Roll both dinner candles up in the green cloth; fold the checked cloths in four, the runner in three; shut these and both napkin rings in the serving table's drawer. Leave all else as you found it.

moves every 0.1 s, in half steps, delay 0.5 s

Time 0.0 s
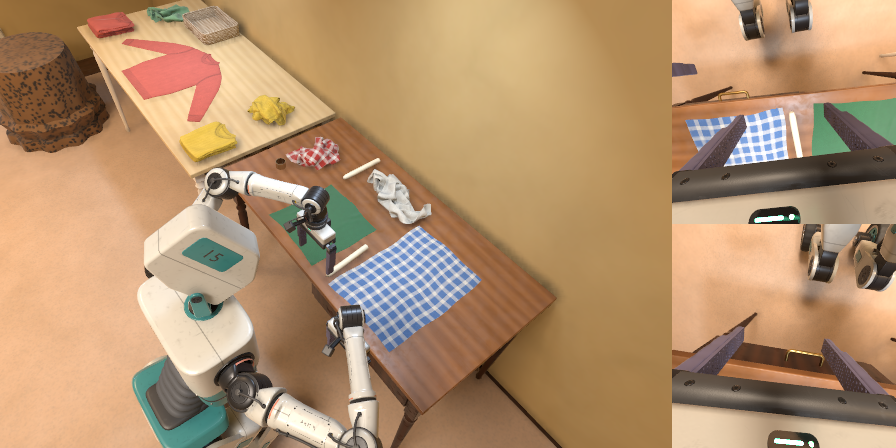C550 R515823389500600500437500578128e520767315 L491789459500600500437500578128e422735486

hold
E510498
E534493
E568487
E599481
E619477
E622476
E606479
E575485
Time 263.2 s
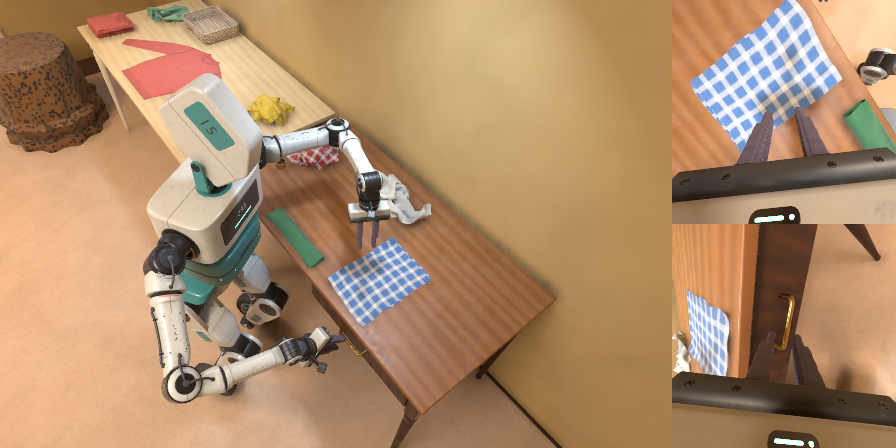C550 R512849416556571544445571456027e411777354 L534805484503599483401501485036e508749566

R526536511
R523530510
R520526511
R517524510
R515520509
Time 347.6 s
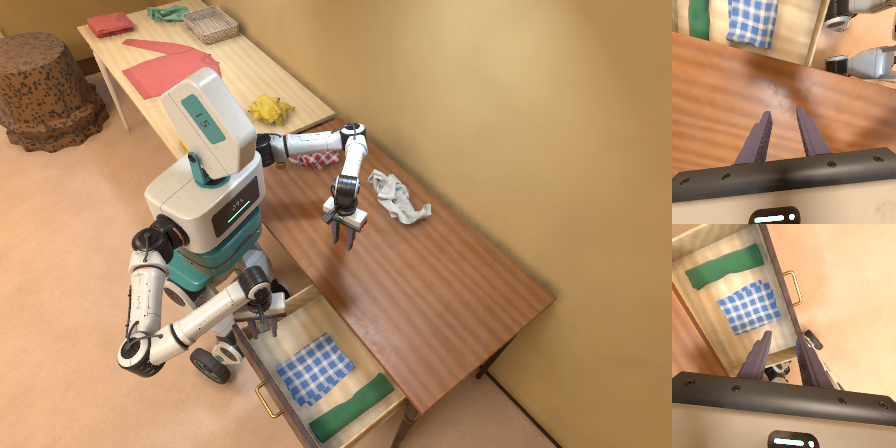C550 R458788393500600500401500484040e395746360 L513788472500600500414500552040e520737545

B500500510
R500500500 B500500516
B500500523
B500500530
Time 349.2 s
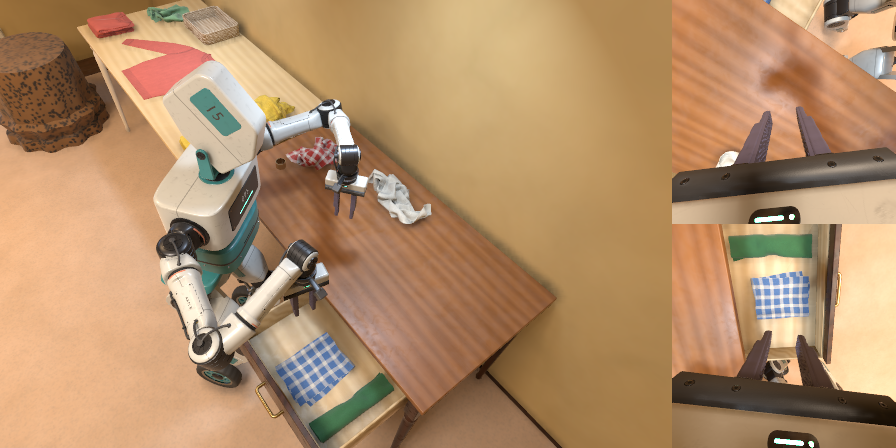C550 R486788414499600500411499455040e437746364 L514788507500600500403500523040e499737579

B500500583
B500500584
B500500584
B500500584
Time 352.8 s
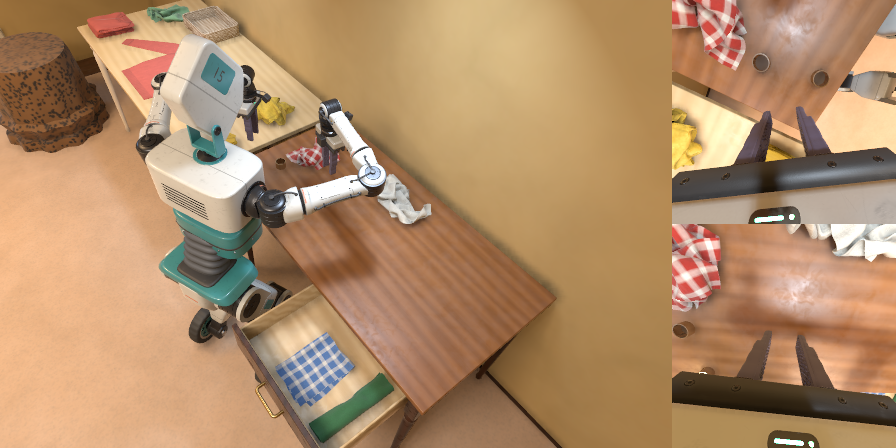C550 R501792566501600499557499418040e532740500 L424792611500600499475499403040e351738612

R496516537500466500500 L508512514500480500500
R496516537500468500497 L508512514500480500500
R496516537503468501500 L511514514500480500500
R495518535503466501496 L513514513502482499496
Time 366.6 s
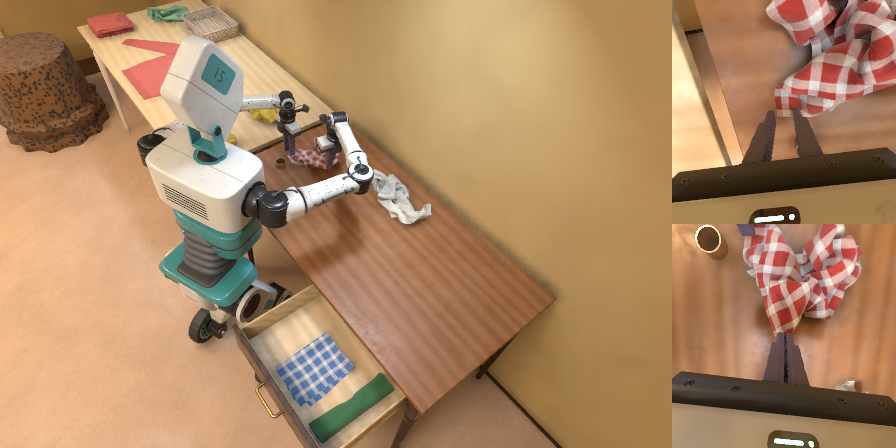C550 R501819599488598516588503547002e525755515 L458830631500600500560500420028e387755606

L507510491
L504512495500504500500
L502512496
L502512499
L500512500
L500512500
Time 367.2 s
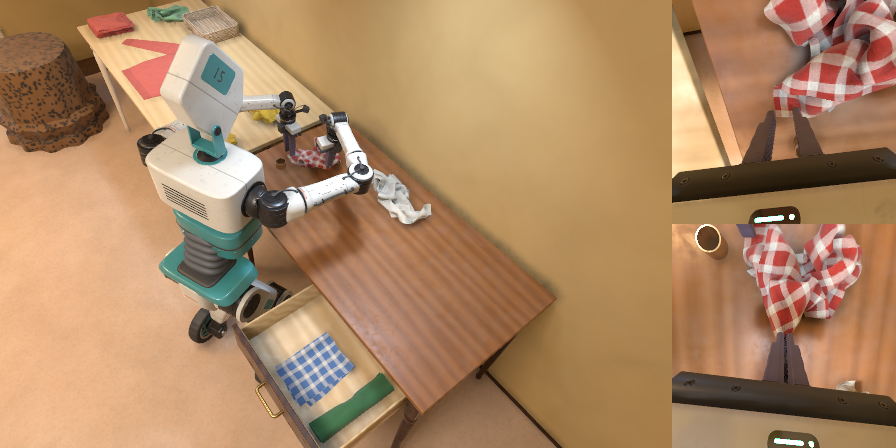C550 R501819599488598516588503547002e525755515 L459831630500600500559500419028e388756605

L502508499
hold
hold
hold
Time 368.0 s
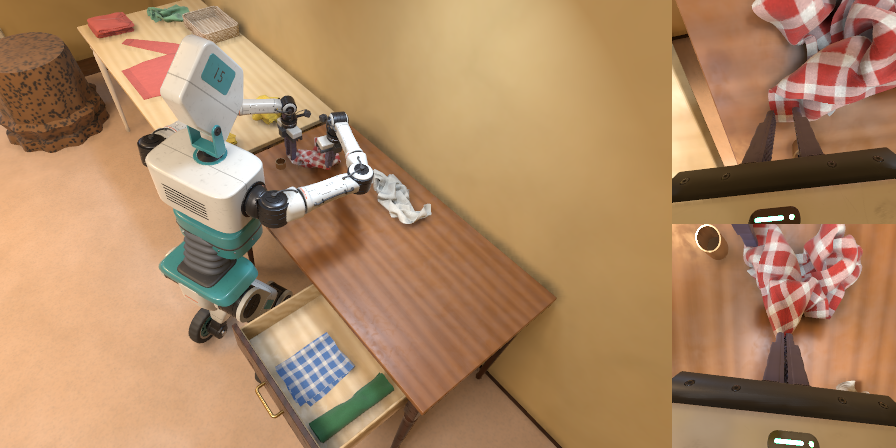C550 R501819599488598516588503547002e525755515 L459834629500600500558500418028e389758605

L497508499500500500508
hold
L500508500500500500504
L500508500500500500505
hold
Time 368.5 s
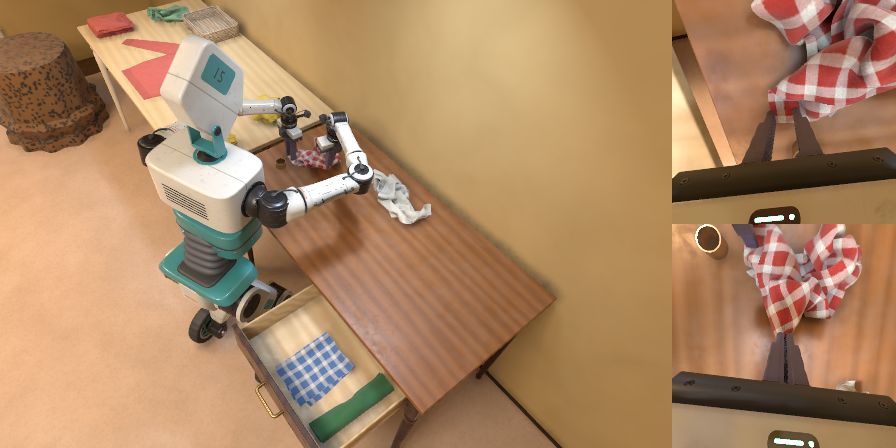C550 R500819599488598516588503547002e525755515 L459835629500600500558500418028e389758605

R501500502 L497508499
L497508499498500501493
R501500502501500502500
hold
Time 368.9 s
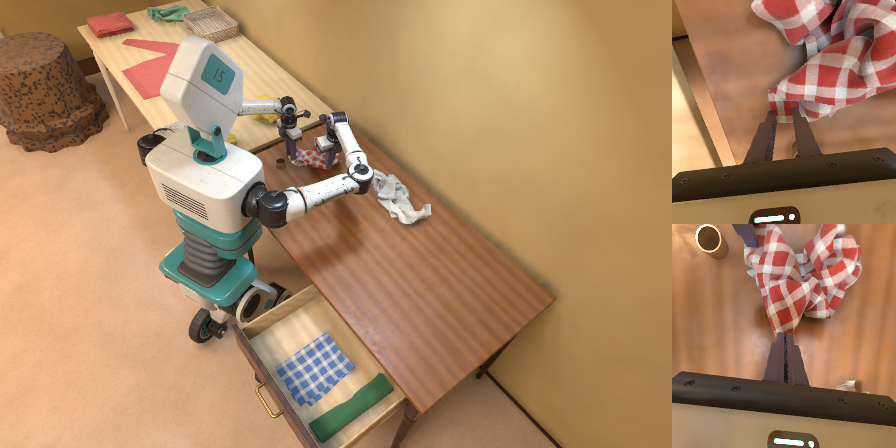C550 R500819599488598516588503547002e525755515 L459835629501600500558500418026e389758605

hold
L498506501501500502493
L498508501501500502493
L500508500500500500495
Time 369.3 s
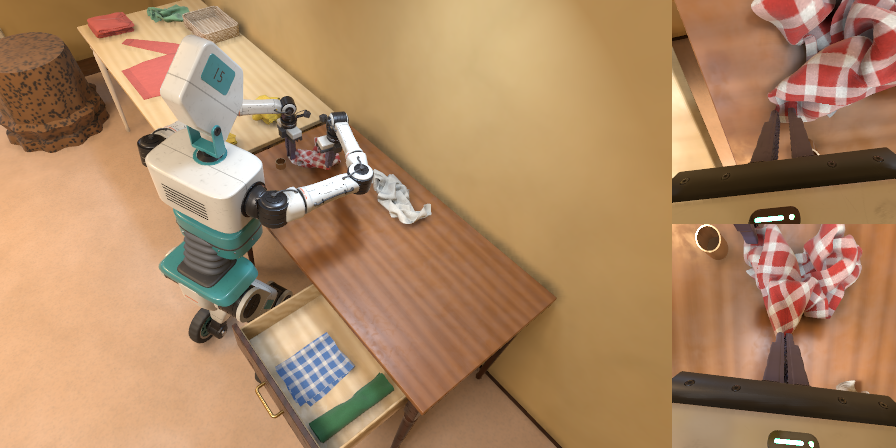C550 R501819599488598516588503547002e525755515 L459835629501600500558499418015e389758605

L498506501500500500495
L497508499
hold
hold
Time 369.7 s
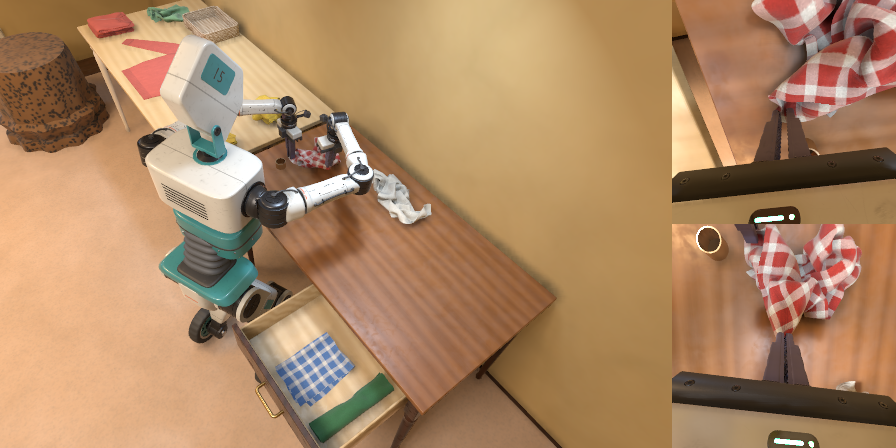C550 R501819599487598517588503547002e525755515 L459835629500600500558500418010e389758605

L497508499498500501500
hold
hold
hold
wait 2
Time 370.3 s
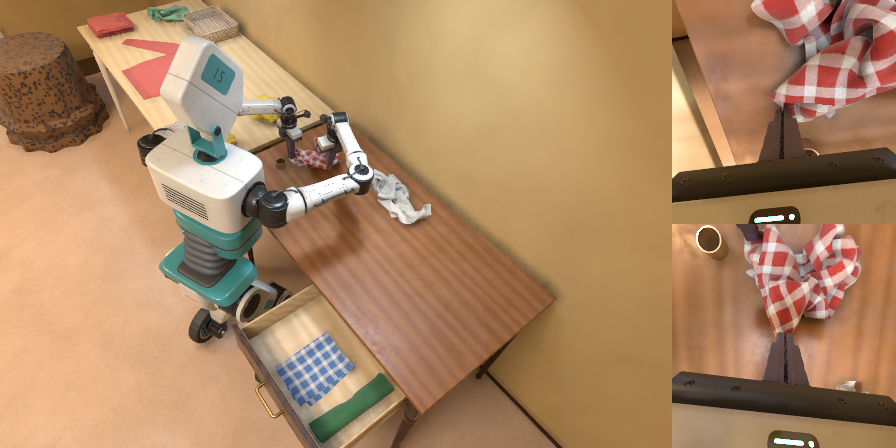C550 R501819599487598517588503547002e525755515 L459835629501600500558500418002e389758605

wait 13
L497510499
hold
L497508499
hold
hold
hold
hold
hold
hold
hold
hold
hold
L497510499
hold
L497508499
hold
hold
hold
hold
hold
hold
hold
hold
hold
L497510499
hold
hold
L497508499
hold
hold
R500492500501498497500 L501490502497512499500
R503486501502494496500 L505472504495526496500
R505480501503492498500 L506458506496530493500
R504480500503492498500 L506456506498530492500
R503480501503494498500 L506456506499530494500
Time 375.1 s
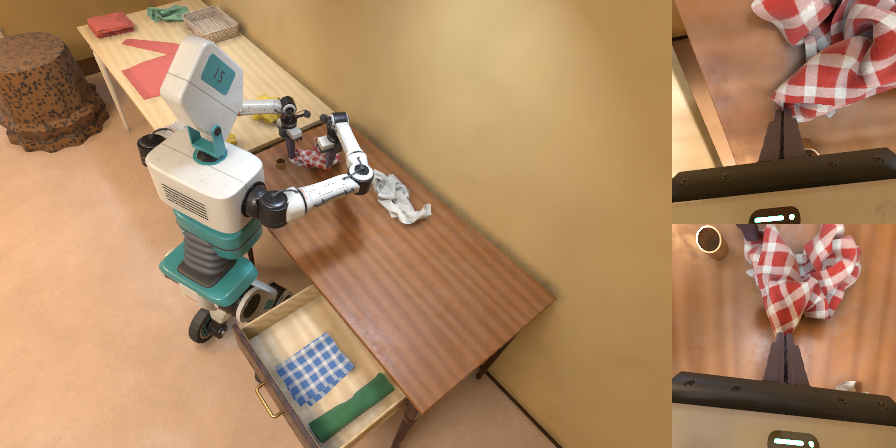C550 R501819599487598517588503547002e525755515 L459835629501600500558500418002e389758605

R503478501502492496500 L505456504497528495500
R504476500502492496500 L505458504499528494500
R504476500502492496500 L506458506499530491500
R504476500503492498500 L505458504500530493500
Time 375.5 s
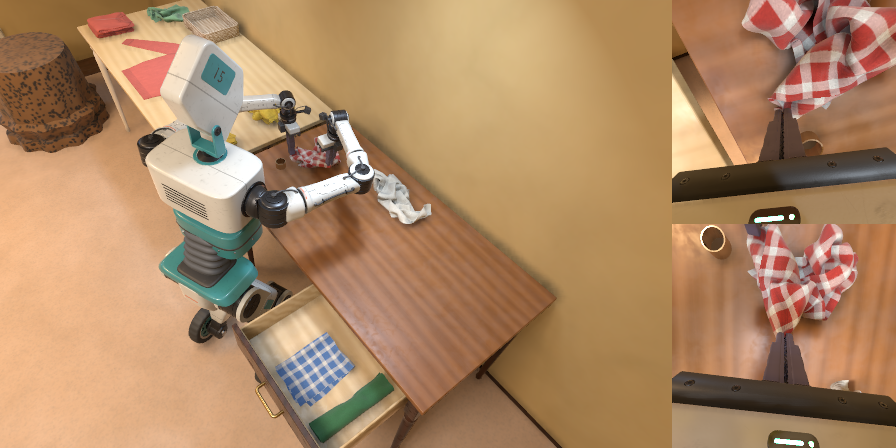C550 R501815599489598518586501551002e526754514 L460829630504600497542496409002e388756606

R505476501505492497500 L505458504500528493500
R507474500506492494500 L503460505505528492500
R506472499507492491500 L501462506508530490500
R506472499507490491500 L503462505510530489500
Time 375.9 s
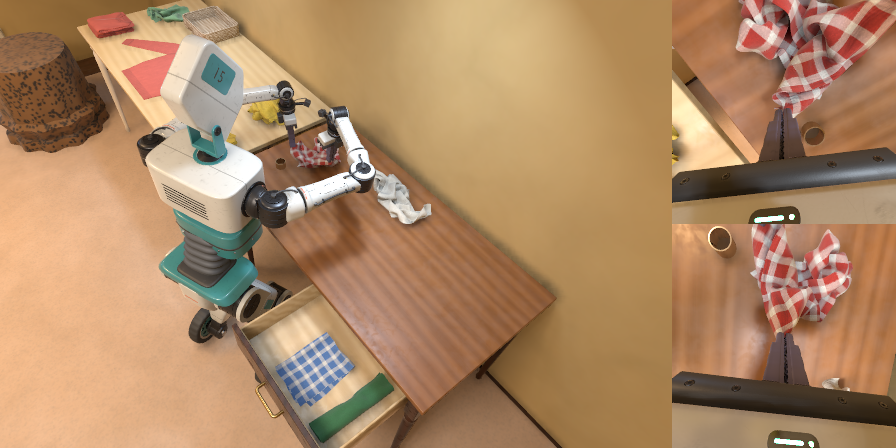C550 R502811599490598519583497556002e526752514 L461819631508600495521493402002e387752606

R506474499507490491500 L503462505513530490500
R507472500507490491500 L502464503513532490500
R506470499508490490500 L500464504513532490500
R508470498508490490500 L501464506514530489500
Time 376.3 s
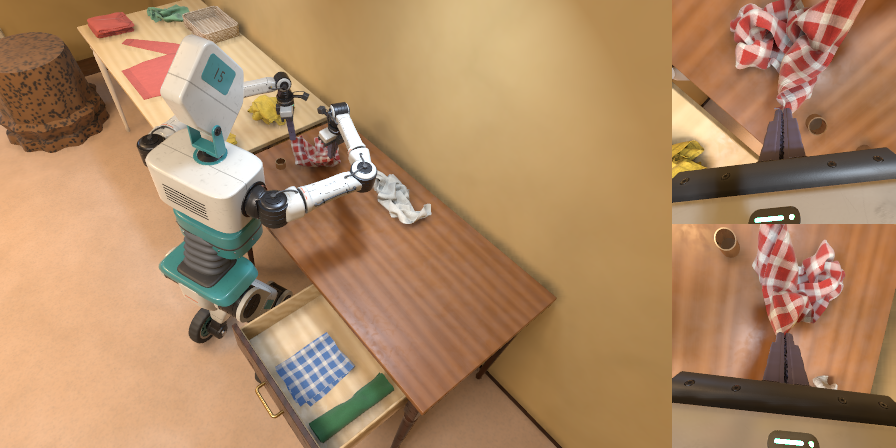C550 R503805599492597523579492561002e527749512 L462810632513599495498495400002e385748607

R508468498508490490500 L503464505516530488500
R508466498508490490500 L502462503517528490500
R508466498508492490500 L500460504515528491500
R508462498508492490500 L503458505515526491500
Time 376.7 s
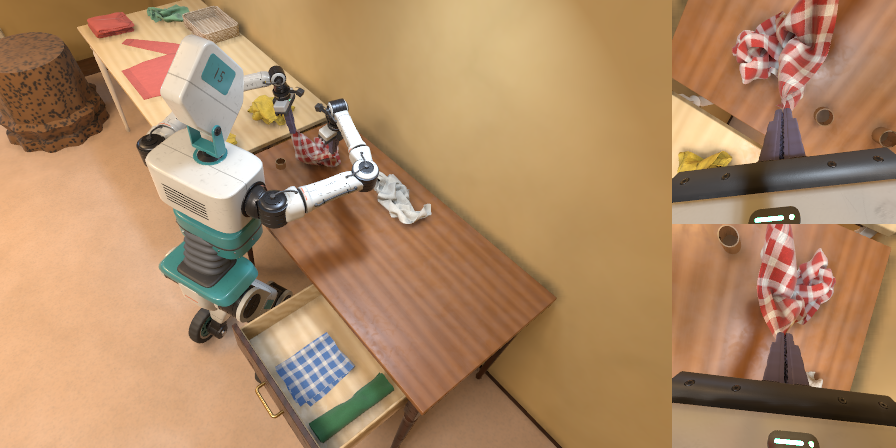C550 R505798599497596528573483566002e529746509 L463801633521598501472507404002e378744610

R508460498510492489500 L503458505517524490500
R509458495509494488500 L503452505518524492500
R509454495507494489500 L502448503518520492500
R509446495510498489500 L505444501514514489500
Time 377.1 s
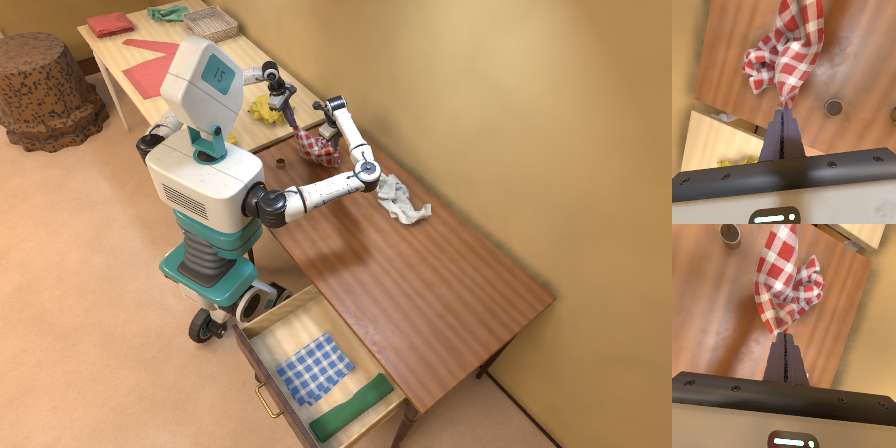C550 R506792599501594533567474569002e530744507 L463794634529596507455520413002e373742611

R509440495513502490500 L506438503513508487500
R510432494513502487500 L508430502513504487500
R509424492513502487500 L508424502514502489500
R509416492513504487500 L509418504514502489500
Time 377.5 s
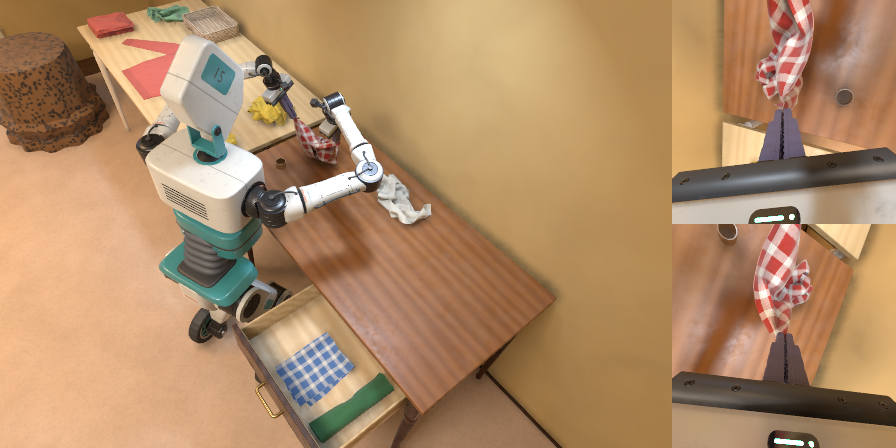C550 R508781598508591541560463571002e531740503 L464782636538591514441536428002e367739612

R509420492512504488500e498464485 L510422501512502488500
R504450495508502493500 L507452500508502493500
L503484501
hold
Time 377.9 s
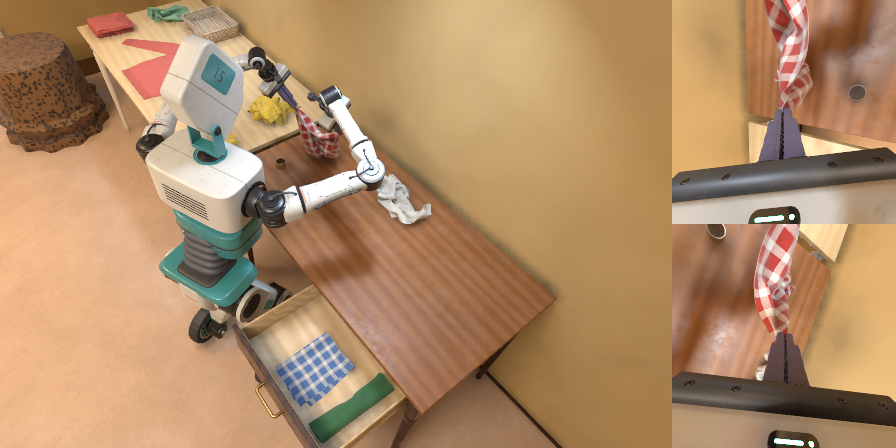C550 R510769597515586548558453567002e532736501 L465769636546586521442547434002e364735611

R501502502
hold
R500500500502500499500
hold
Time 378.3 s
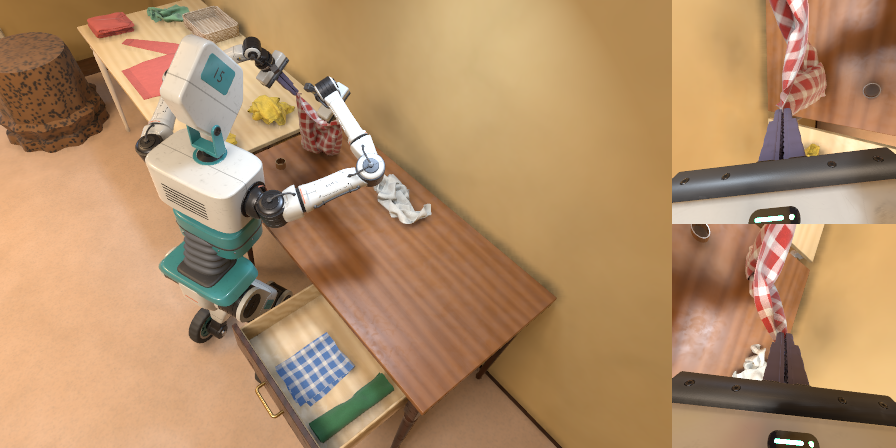C550 R511755595521581554556444562002e531729498 L467756636551582527444555439002e363730610

hold
hold
hold
hold
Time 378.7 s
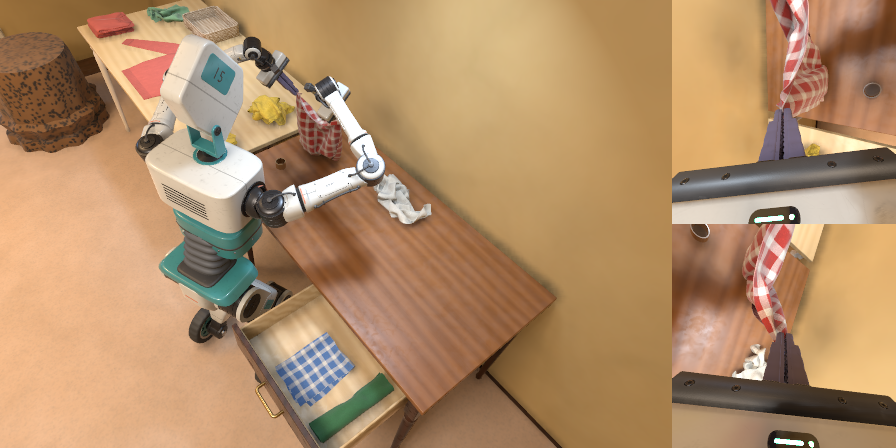C550 R512755595521581554556444562002e531729499 L467756636551582527444555439002e363730610

hold
hold
hold
R508468493505498497500 L496466498506498494500
R516436488511496491500 L494432494510496489500
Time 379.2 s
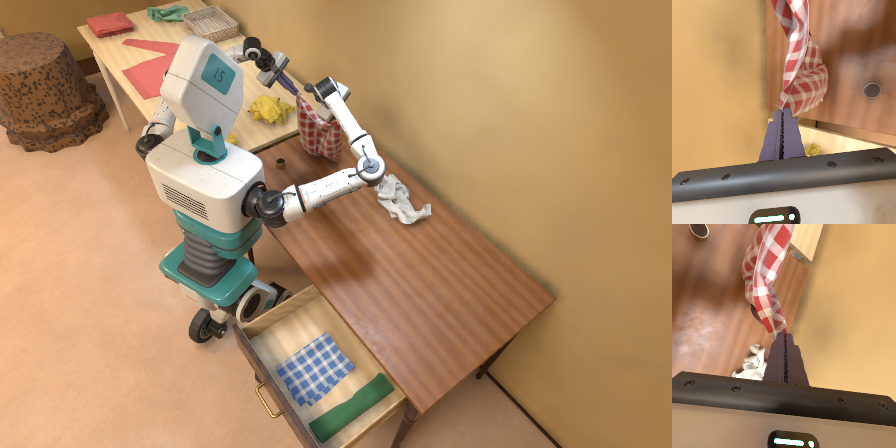C550 R512755595522581554555444561002e531730498 L467757636551582527444555439002e363730610

R518422483513496490500 L495418491512496488500
R517428485513498490500 L498424492512498488500
R517436490512498488500 L500432496512498488500
R515440491512498488500 L497438495510496489500
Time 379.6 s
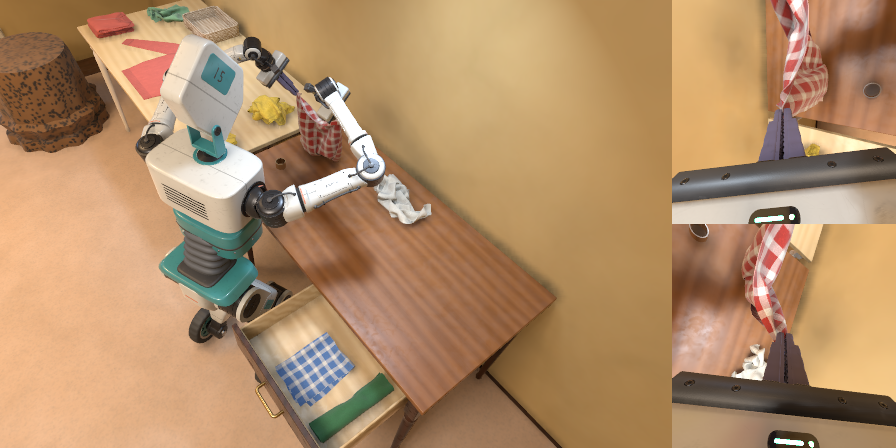C550 R512755595522581555555444561002e531730498 L467756636551581527444556439002e363730610

R513444490511498491500 L499442494509496492500
R513448490508498493500 L499446494509498492500
R512450493508496493500 L500450493508498493500
R510452494508498493500 L499452494508498493500
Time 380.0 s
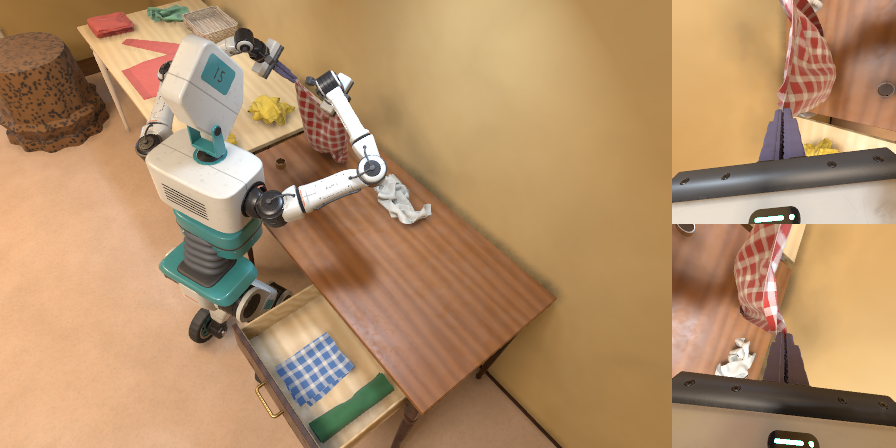C550 R516739592526574562549434557002e532726494 L466739635558574535451566443002e361725609

R509456492508498493500 L502456492508498493500
R508458493508498493500 L502460492507498496500
R509464495509498495500 L503464494507498496500
R507468496507498496500 L503468494506498494500
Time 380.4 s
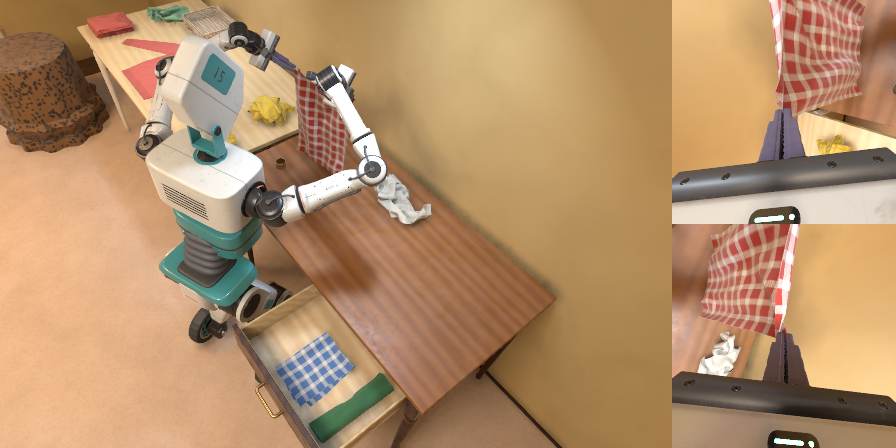C550 R519727590529567568544428553002e532723491 L466727633561567541457573447002e359720608

R503480498 L502482496504498495500
hold
hold
hold
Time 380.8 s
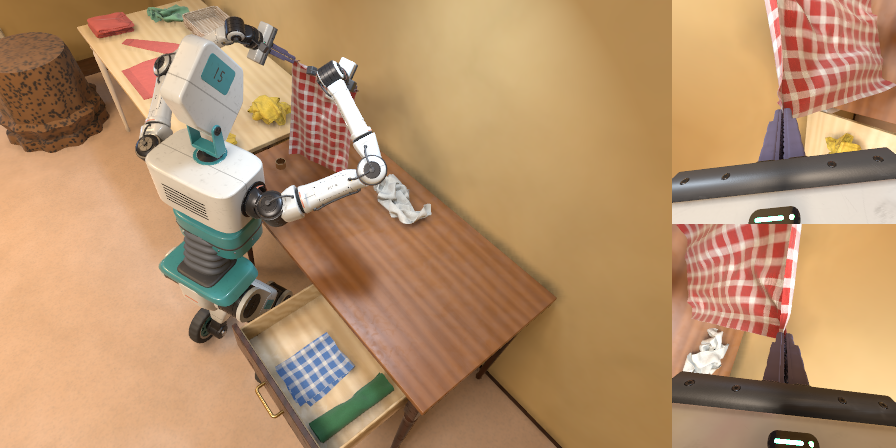C550 R520718589531562572539423550002e531721489 L466717632563563546460577450002e360716606

hold
hold
hold
hold
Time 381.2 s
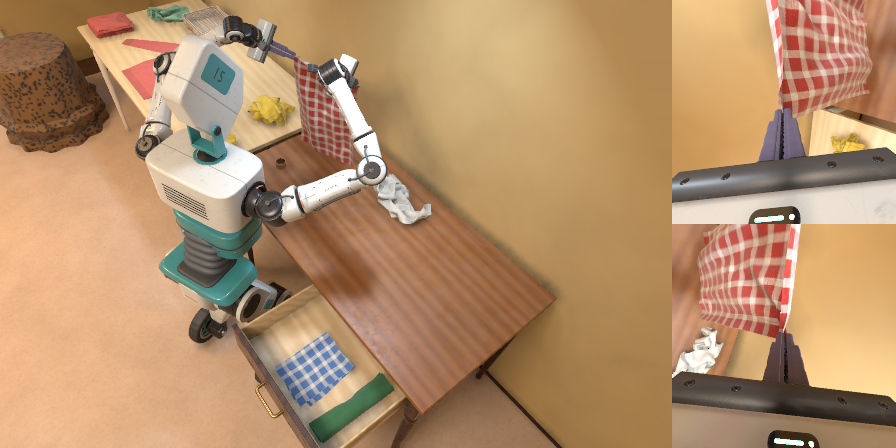C550 R521714588531560574538421548002e531720488 L466714631564560548463579451002e360715605

hold
hold
hold
hold
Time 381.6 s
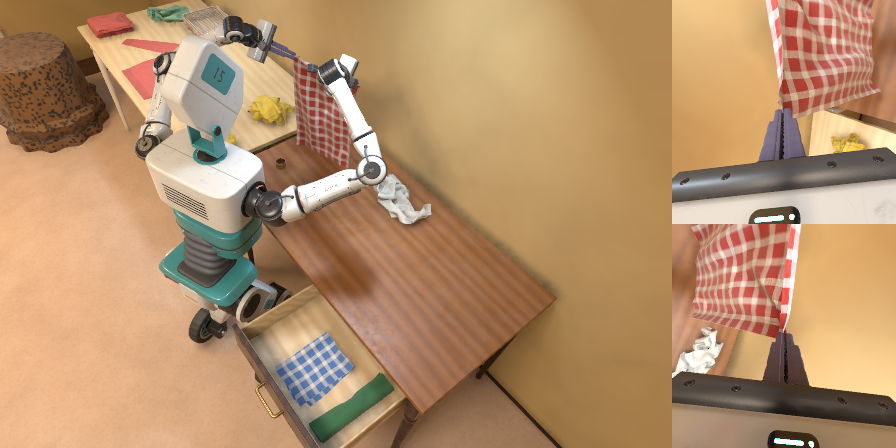C550 R521714588531560574538421548002e531720488 L466714631564560548463579451002e360715605

hold
hold
hold
hold
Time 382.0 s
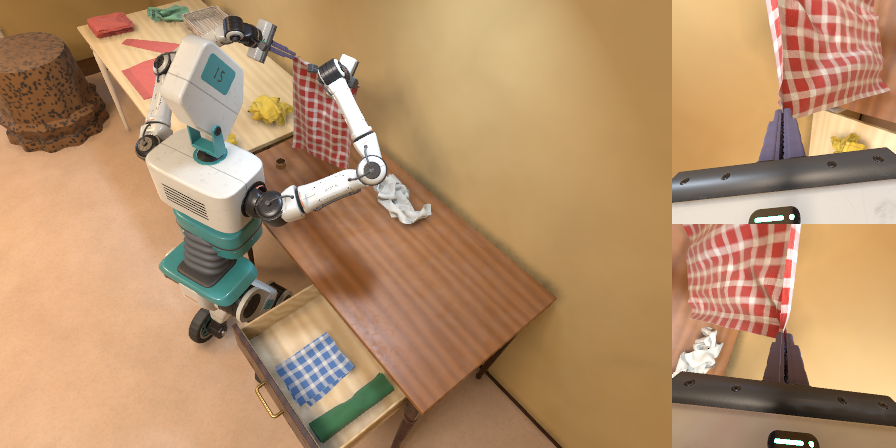C550 R521714588531560574538421548002e531720488 L466714631564560548463579451002e360715605

hold
hold
hold
hold
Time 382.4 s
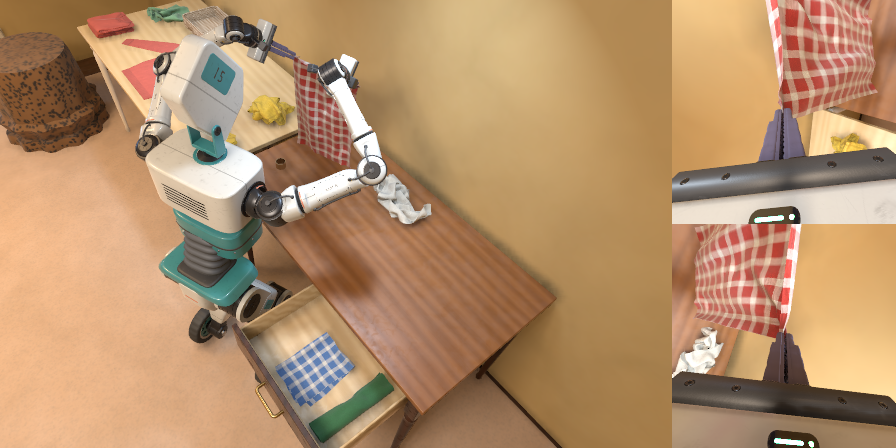C550 R521714588531560574538421548002e531720488 L466714631564560548463579451002e360715605

hold
hold
hold
hold
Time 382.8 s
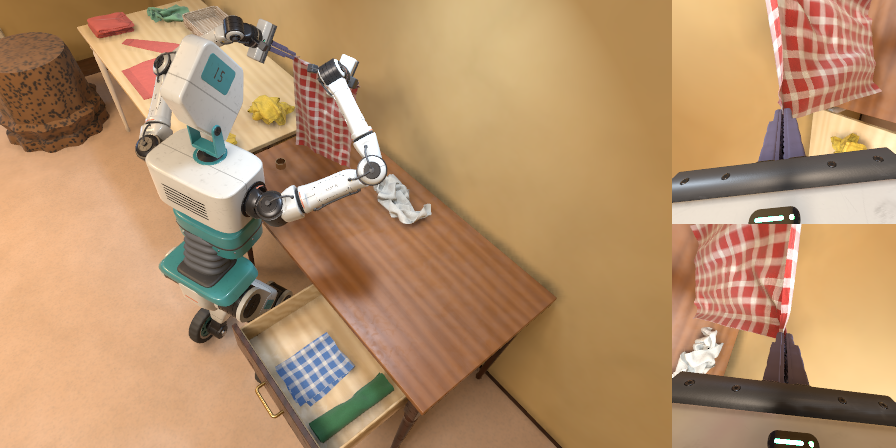C550 R521714588531560574538421548002e531720488 L466714631564560548463579451002e360715605

hold
hold
hold
hold
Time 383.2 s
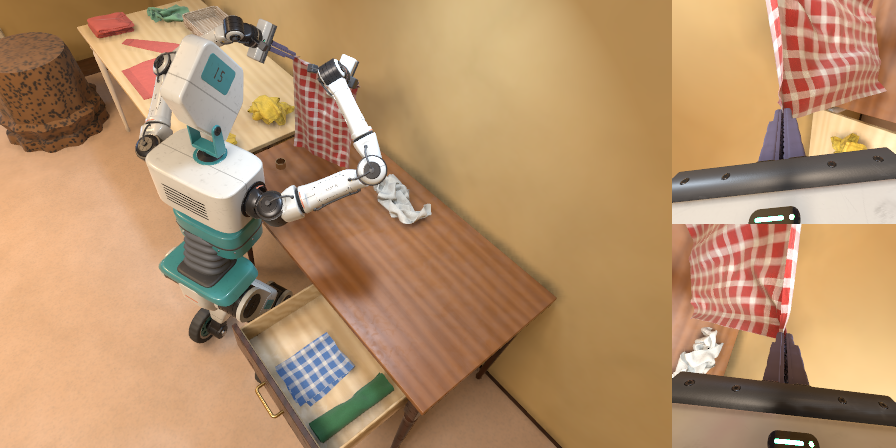C550 R521714588531560574538421548002e531720488 L466714631564560548463579451002e360715605

hold
hold
hold
hold
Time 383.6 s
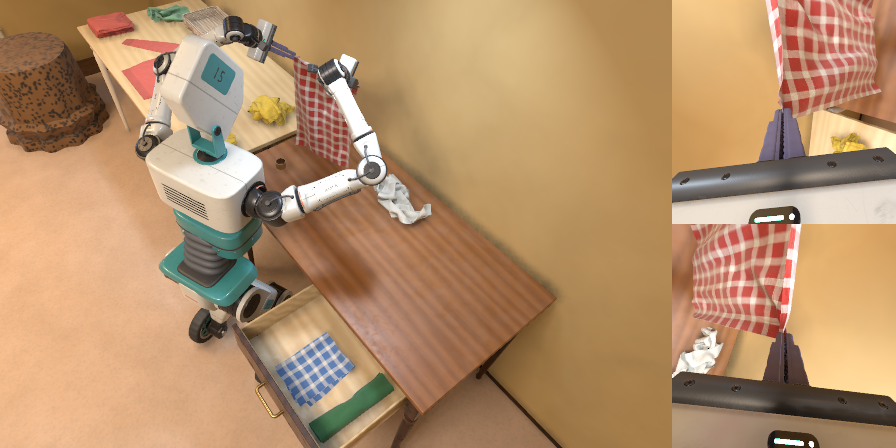C550 R521714588531560574538421548002e531720488 L466714631564560548463579451002e360715605

hold
hold
hold
hold
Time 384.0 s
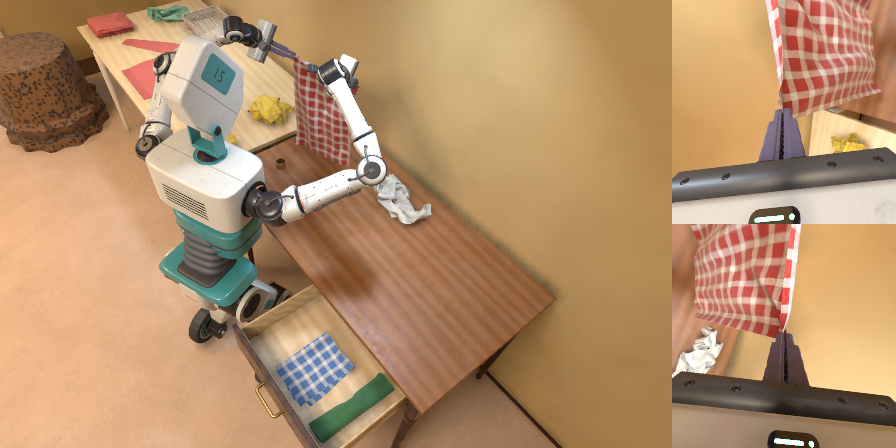C550 R521714588531560574538421548002e531720488 L466714631564560548463579451002e360715605

hold
hold
hold
hold
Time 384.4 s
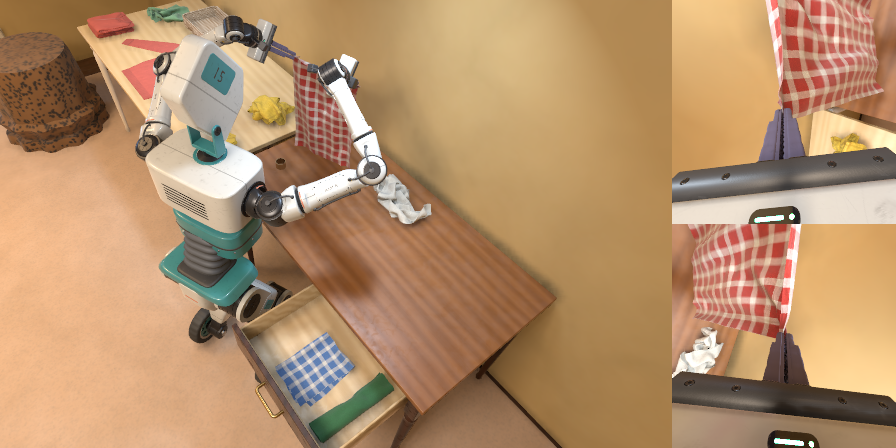C550 R521714588531560574538421548002e531720488 L466714631564560548463579451002e360715605

hold
hold
hold
hold
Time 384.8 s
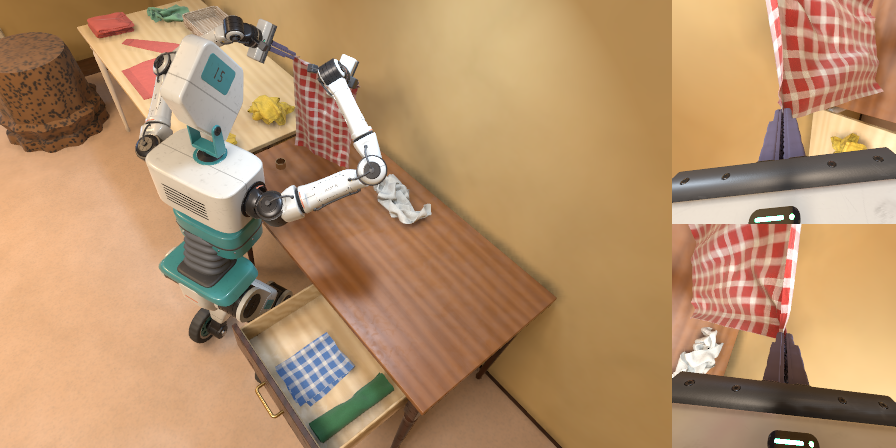C550 R521714588531560574538421548002e531720488 L466714631564560548463579451002e360715605

hold
hold
hold
hold
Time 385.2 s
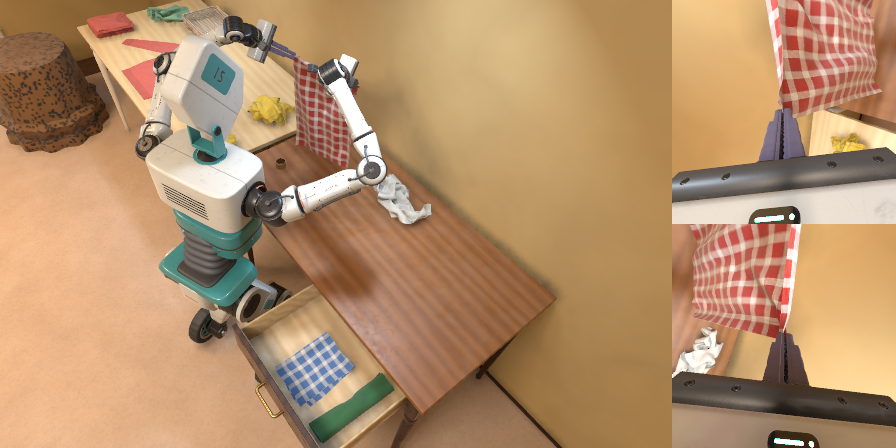C550 R521714588531560574538421548002e531720488 L466714631564560548463579451002e360715605

B500500492
B500500479
R503500498 B500500464
L503500498 B500500452
R502500496 B500500441
L502500499 B500500433
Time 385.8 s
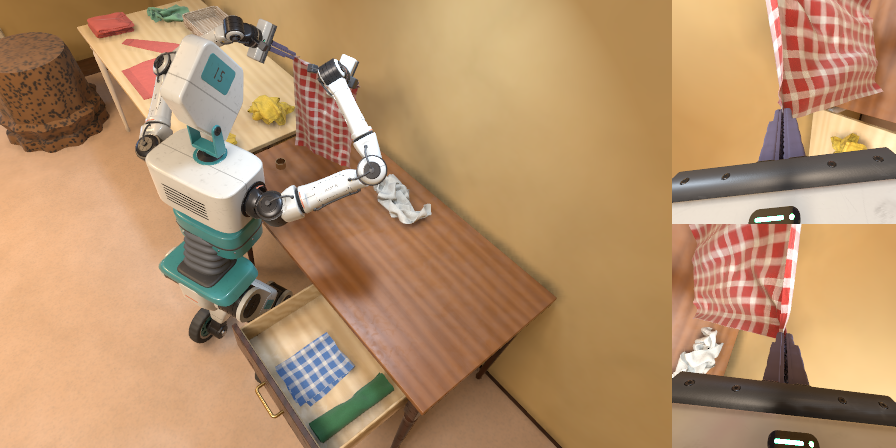C550 R521714588531560574538421548002e531720488 L466714631564560548463579451002e360715605

B500500429
L500498497 B500500428
B500500430
B500500435
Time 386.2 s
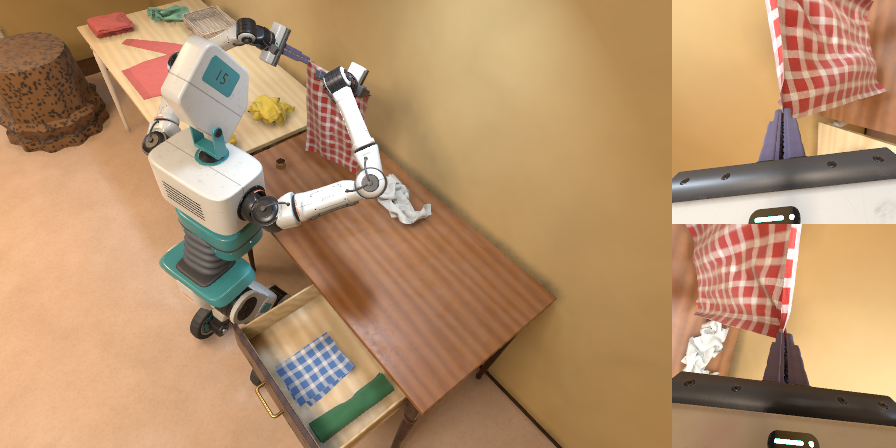C550 R532714573540560569544421543002e530720475 L482714622570560540457579456002e371715609

B500500443
L499500502 B500500454
B500500467
L498500503 B500500482
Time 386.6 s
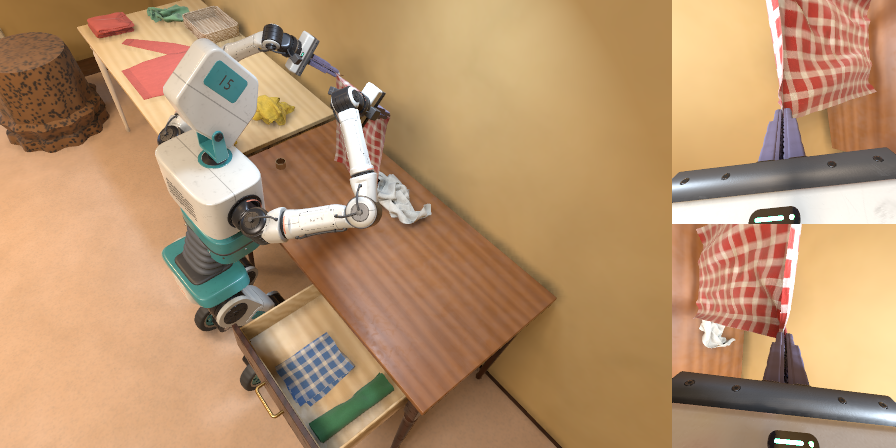C550 R546714543553560559552421533002e523720449 L508714602576560524449579466002e396714612

R500500504
L498500503
hold
hold
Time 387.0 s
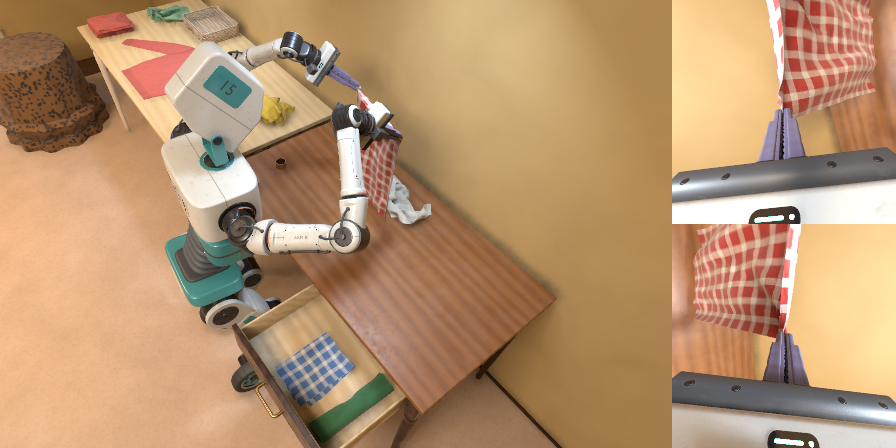C550 R552714518563560550557421524002e512720425 L525714582579560511444579476002e420714611

hold
R500500500
hold
hold
